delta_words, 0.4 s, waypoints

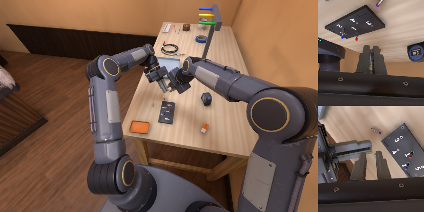R 60 489 503, -33 87 38, 56 50 -66, 16. L 36 531 531, 46 71 -54, 76 0 65, 5. Camera 626, 0 79 62, 100 0 0

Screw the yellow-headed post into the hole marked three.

R left 8 down 24 away 11 tipaway 0 L right 0 tipaway 0 close 5
